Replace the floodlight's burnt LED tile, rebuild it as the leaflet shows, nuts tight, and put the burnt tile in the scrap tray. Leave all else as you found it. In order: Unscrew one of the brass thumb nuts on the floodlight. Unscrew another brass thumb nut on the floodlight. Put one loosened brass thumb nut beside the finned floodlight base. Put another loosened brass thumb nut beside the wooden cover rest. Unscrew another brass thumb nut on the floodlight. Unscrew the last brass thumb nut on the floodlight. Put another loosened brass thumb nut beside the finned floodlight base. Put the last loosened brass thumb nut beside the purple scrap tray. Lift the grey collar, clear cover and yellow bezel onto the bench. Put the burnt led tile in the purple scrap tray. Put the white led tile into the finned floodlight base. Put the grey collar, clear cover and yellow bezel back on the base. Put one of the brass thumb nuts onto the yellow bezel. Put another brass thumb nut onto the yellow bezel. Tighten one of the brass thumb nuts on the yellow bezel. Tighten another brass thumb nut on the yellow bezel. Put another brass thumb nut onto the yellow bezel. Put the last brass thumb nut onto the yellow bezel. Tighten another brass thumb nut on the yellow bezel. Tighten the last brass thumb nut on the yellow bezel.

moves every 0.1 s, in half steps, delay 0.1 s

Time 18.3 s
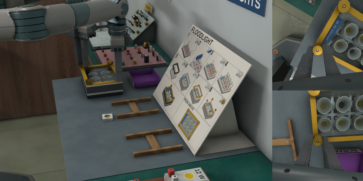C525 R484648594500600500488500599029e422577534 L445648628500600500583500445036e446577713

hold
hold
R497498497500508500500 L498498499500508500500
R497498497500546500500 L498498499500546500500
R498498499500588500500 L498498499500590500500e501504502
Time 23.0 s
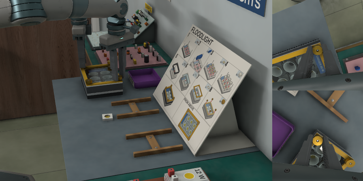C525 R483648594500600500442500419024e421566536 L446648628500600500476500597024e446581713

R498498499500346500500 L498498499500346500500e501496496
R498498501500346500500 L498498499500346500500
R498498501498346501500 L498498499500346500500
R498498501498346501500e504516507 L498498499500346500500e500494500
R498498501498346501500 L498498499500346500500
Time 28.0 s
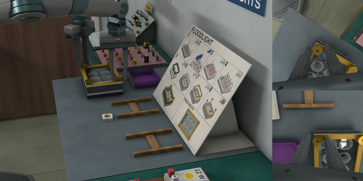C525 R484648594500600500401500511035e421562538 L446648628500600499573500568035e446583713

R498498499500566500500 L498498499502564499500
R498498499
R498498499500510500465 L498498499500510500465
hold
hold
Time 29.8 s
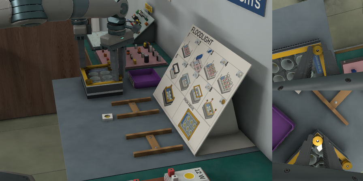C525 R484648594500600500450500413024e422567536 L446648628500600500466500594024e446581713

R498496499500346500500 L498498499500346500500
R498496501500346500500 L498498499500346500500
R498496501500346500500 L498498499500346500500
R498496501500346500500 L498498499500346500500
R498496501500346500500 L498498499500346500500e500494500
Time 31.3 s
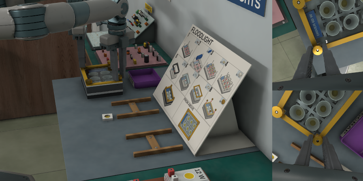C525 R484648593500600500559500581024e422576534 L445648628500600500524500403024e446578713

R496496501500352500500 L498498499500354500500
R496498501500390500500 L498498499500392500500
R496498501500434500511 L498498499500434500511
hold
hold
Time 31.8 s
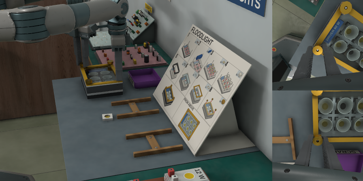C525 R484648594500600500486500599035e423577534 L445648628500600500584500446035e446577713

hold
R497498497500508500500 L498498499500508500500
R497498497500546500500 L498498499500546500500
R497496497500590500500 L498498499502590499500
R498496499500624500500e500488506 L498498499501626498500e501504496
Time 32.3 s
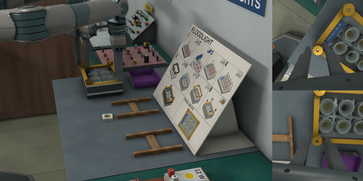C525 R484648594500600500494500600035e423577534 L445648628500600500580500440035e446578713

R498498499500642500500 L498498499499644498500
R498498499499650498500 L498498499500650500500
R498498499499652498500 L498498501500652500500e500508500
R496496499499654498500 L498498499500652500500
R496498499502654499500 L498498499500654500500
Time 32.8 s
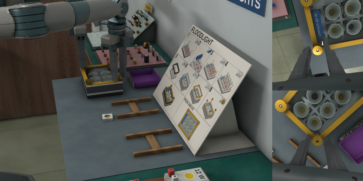C525 R484648594500600499577500564035e422574535 L445648628500600500499500400035e446578713

R496498499502654499500 L498498499500654500500e501506502
R498498499502654499500 L498498499500654500500
R498498499500654500500 L498498499500654500500
R498498499500654500500 L498498499500654500500
R498498499499654498500 L498498499500654500500e501504502
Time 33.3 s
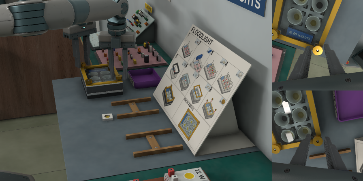C525 R484648594500600500595500468035e422572535 L445648628500600500415500448035e446580713

R498498499499654498500 L498498499499654498500
R498498499499654498500 L498496499499654498500
R498496499502654499500 L498496499500654500500
R498498499502654499500e499482511 L498498499502654499500e503506497
R498498499502654499500 L498498499502654499500
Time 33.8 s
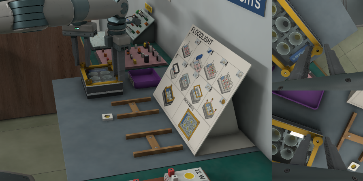C525 R484648594500600500523500403035e422570535 L445648628500600500411500545035e446581713

R498496499500654500500 L498498499500654500500
R496496499500654500500 L498498499500654500500e500504500
R496498499500654500500 L498498499500654500500
R498498499499654498500 L498498499500654500500
R497498497500654500500 L498498499500654500500
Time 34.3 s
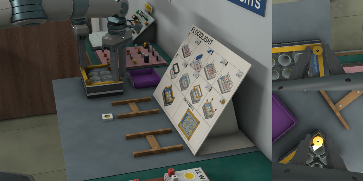C525 R484648594500600500430500429035e421565537 L446648628500600500491500600035e446582713

R498498499500654500500 L498498499502654499500e503506495
R498496499500654500500 L498498499499654498500
R498498499500646500500 L498498499499646498500
R498498499500608500500 L498498499500608500500
R496498499500564500500 L498498501502564499500
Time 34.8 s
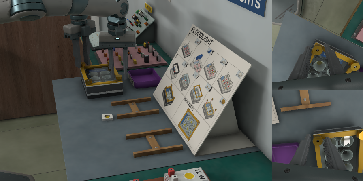C525 R484648594500600500402500520035e420561539 L445648628500600499579500562035e446583713

L498498499
R498498499500510500465 L498498499500510500465
hold
hold
hold
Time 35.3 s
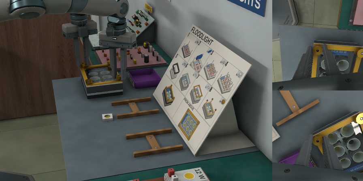C525 R484648594500600500408500539024e420560540 L446648628500600500589500545024e446583713

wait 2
R496498499500456500500 L498498499500456500500e500494500
R496498499500410500500 L498498499500410500500
R496498499500372500500 L498498499500372500500
R498496499500354500500 L498498499500354500500
R498496499500350500500 L498498499500350500500e500496500
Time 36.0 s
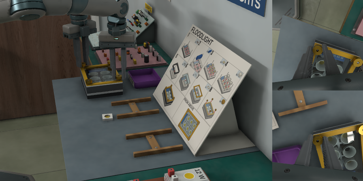C525 R484648594500600500400500496024e421563538 L446648628500600500562500579024e446582713

R498496499500348500500 L498496499500346500500
R498496499500346500500 L498496499500346500500
R498496499500346500500 L498496499500346500500e500494500
R498496499500346500500 L498496499500346500500
R498496499500346500500 L498496499500346500500
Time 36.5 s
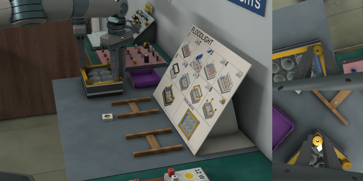C525 R483648594500600500450500413024e421567536 L446648628500600500466500594024e446581713

R498496499500346500500 L498496499500346500500e500494500
R498496501500346500500 L498496499500346500500
R498496501500346500500 L498496499500346500500
R498496501500346500500 L498496499500346500500e499490498
R498496501500346500500 L498496499500346500500
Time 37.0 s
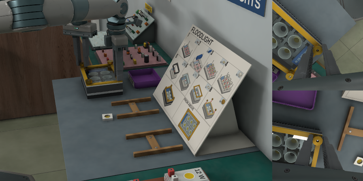C525 R483648593500600500547500412024e422571535 L445648629500600500402500521024e446580713

R498494501500346500500 L498496499500346500500
R498494501500346500500e501510504 L498496499500346500500
R498494501500346500500 L498496499500346500500
R496494501500346500500 L498496499500346500500
R496494501500346500500 L498494499500346500500e500494500
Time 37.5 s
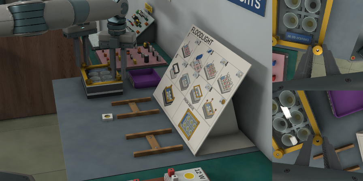C525 R484648593500600500600500493024e422573534 L445648628500600500430500428024e446579713

R496494501500346500500 L498494499500346500500
R496494501500346500500 L498494499499346498500
R496494501500346500500 L498494499499346498500e499490498
R496494501500346500500 L498494499499346498500
R496494501500346500500 L498494499500346500500
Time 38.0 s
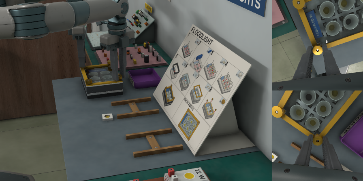C525 R484648594500600500559500581024e422575534 L445648628500600500524500403024e446577713

R496496501500354500500 L498496499500354500500
R496498499500390500500 L498498499501390502500
hold
R496498499
hold
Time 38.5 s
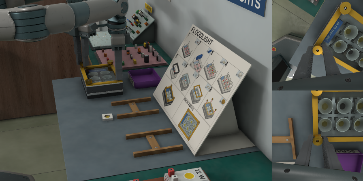C525 R484647594500600500487500599024e422577534 L446647628500600500584500446024e446577713

hold
hold
R496482499 L498482499e499486498
R497468497500502500500 L496466499499506498500
R498454484500518500500 L492452492499532498500
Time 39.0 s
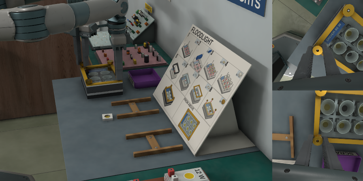C525 R484647594500600500484500599024e422576534 L446646628500600500585500448024e446575713

R497454466500540500500 L483452484500564500500
R499472438500572500500 L478466475502598499500
R501496415500600500500 L474484468502620499500e516498467
R501516400500620500500 L474498466502634499500e518508466
R501524392502630499500 L471504464500640500500e516510462
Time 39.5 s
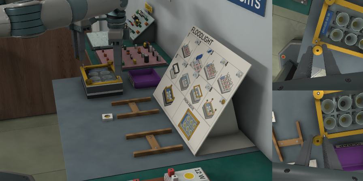C525 R484641585500600500522500598024e420573526 L443640625500600500550500413024e448573708

R501528390500634500500 L470506467500642500500e516514462
R499530390500636500500 L469506465500644500500e517514464
R501532390500636500500e478508436 L472508466500644500500
R501532390500636500500 L472512466500644500500
R500532388500636500500 L472514466500644500500
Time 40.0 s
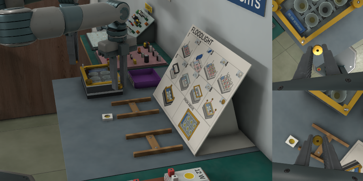C525 R485647564500600500589500545024e416574512 L438642618500600500459500409024e451575701

R501532390499638498500 L472518466500644500500
R501532390499638498500 L474528468500642500500
R501532392499636498500 L475542470500634500500e513536465
R501532398499626498500 L480562479500606500500
R500532411500612500500 L486578485498572501500
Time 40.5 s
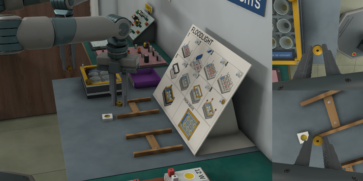C525 R486654543500600500591500458024e411577500 L433647612500600500402500478024e454581694

R499538436500580500500 L492582492
R498542461500548500500 L495578497500518500500
R497540482 L498560499
R498532494 L498542501
R498518499499504498500 L496524501
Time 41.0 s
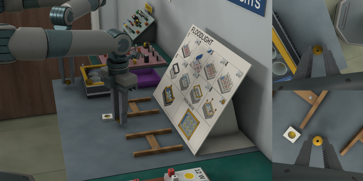C525 R486662533500600500564500423024e410581497 L432662611500600500400500502024e454591692

R498510501500502500516 L498510501500500500516
hold
hold
hold
hold
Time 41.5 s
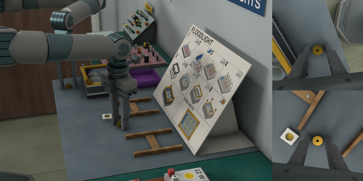C525 R486664533500600500563500423040e410582497 L432664611500600500400500502040e454592692

hold
hold
hold
R499498502
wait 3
L498498501
hold
hold
R496484501 L498482501
R496470501499502498500 L496462501
R491452511499514498500 L498438501
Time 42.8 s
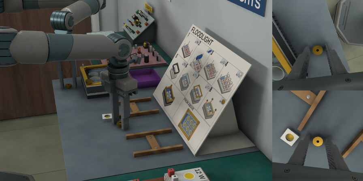C525 R486663533500600500563500423040e410581497 L432663611500600500400500502040e454591693

R484444523500532500500e500460506 L498422501
R471446545500560500500e500456508 L498414501
R460454567500586500504 L501412502500504500500
R452462582500606500500 L513426511500524500500
R448466589500618500500 L530444519500550500500e490466525
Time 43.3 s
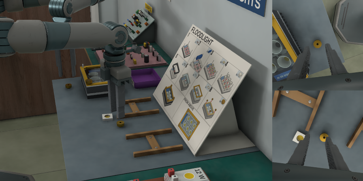C525 R482654540501600500536500407044e409573497 L432648611500600500400500503040e454581693

R448468589500618500500 L548466530500580500500
R449472587500616500500 L563482539500604500504
R451472584502612499500 L570492543500618500500
R450474582502610499500 L575496546499624498500
R450472582502608499500 L577498545499626498500e482510547
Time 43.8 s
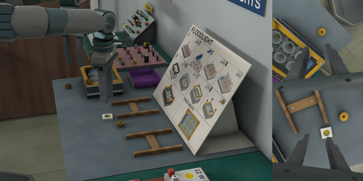C525 R473649557501600499462500408044e410565501 L443643617499600500417500556044e451581703

R452474580502608501500e509456541 L577498547501628498500
R452474580501608502500e510458545 L577498547501628498500
R450476580501610502500e509454547 L577498547501628498500
R450480582500610500500 L577498545499628498500
R452486580500606500500 L579498545499628498500
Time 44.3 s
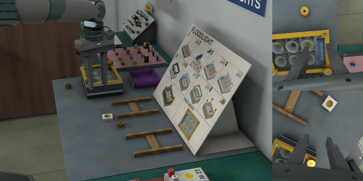C525 R464644572500600500411500455044e411556509 L458643627500600500486500599044e447582711

R454492575502600499500 L577498545499626498500
R461500563502586499500 L569502541501614498500
R470504548502568499500 L555506533501596498500
R478506531501546502500 L537506521501568498500
L520504511
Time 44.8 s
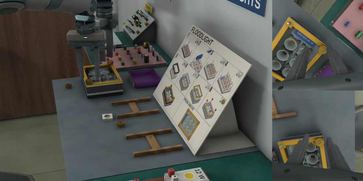C525 R457644585501600500401501513044e412550517 L471644635500600499558501582044e445584715

hold
R496500501500504500500
hold
hold
hold
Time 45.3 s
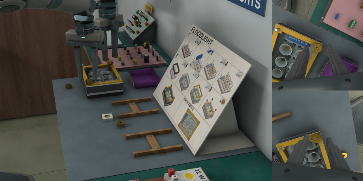C525 R456644587500600500402500520044e413550518 L473644636500600500567500574044e445585716

hold
hold
R497498497 L497496497
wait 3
R499500498500500500494 L498500499500500500494
R499508498500498500500 L498510499
R500518500500496500500 L498520499
R500524500 L498526499
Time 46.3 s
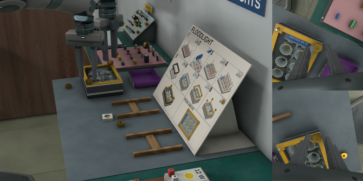C525 R456645587500600500402500520038e413551518 L473645635500600499567500574038e445585715

R500524500 L498524499
R498518499 L498516499
hold
hold
hold
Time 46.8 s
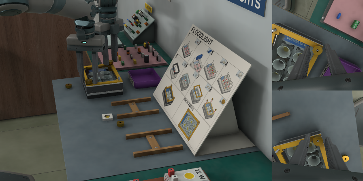C525 R456649587500600499402500518038e414553519 L473649635500600499567500574038e445587716

hold
R498498499502500499462 L498498499500500500462
hold
hold
hold
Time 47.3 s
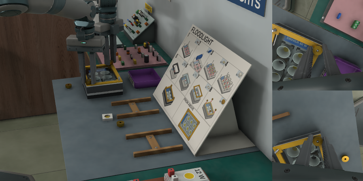C525 R456649587500600500402500518024e414553518 L473649635500600499567500574024e445587716

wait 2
R498498499500456500500 L498498499500456500500
R498498499500410500500 L498498499500410500500e503496497
R498498499500370500500 L498498499500372500500
R498498499500354500500 L498498499500354500500
R498498499500348500500 L498498499500348500500
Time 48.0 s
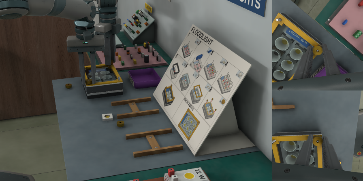C525 R456649587500600500403500475024e414557516 L473649635500600500530500595024e445586716

R498498499500346500500 L498498499500346500500
R498498499500346500500e506532492 L498498499500346500500e501498498
R498498499500346500500 L498498499500346500500
R498498499500346500500 L498498499498346501500
R498498499500346500500 L498498499498346501500
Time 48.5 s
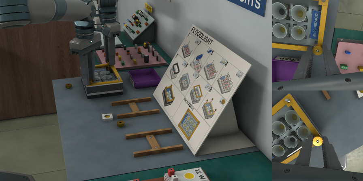C525 R456649587500600500469500405024e415563514 L473649635500600500435500576024e445586715

R498498499500346500500 L498498499498346501500
R498498499500346500500e503522495 L498498499498346501500e501498498
R498498499500346500500 L498498499500346500500
R498498499500346500500 L498498499500346500500
R498498499500346500500 L498498499500346500500
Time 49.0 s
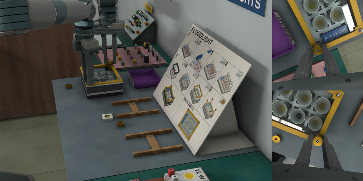C525 R456649587500600500565500424024e416567513 L473649635500600500401500485024e445586715

R498498499498346501500 L498498499500346500500
R498498499498346501500 L498498499500346500500e502498499
R498498499498346501500 L498498499500346500500
R498498499500346500500 L498498499500346500500
R498498499500346500500 L498498499500346500500
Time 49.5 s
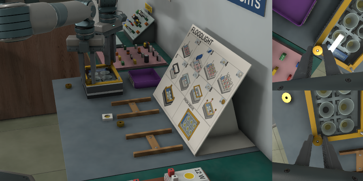C525 R456649587500600500599500514024e416571512 L473649635500600500460500408024e445586715

R498498499500346500500 L498498499498346501500e502500499
R498498499500346500500 L498498499498346501500
R498498499500346500500 L498498499500346500500
R498498499500346500500 L498498499500346500500
R498498499500346500500e502516501 L498498499500346500500e499498498
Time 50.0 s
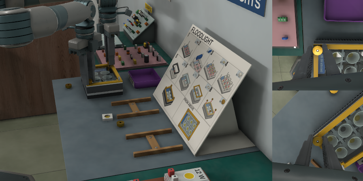C525 R456649587500600500540500592024e416574511 L473649635500600500557500418024e445586715

R498498499500354500500 L498498499500354500500
R498498499498392501500 L498498499500390500500
R498498499498436501511 L498498499500434500511
hold
hold
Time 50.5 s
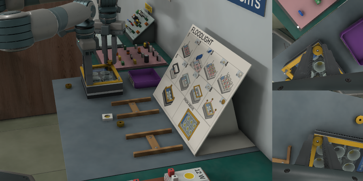C525 R456649587500600500466500594035e416576512 L473649635500600500598500480035e445585715

R498498499500496500500
R498498499500506500500 L498498499499508498500
R498498499500544500500 L498498499499546498500
R498498499500588500500 L498498499499590498500
R498498499500626500500e498488501 L498498499500626500500
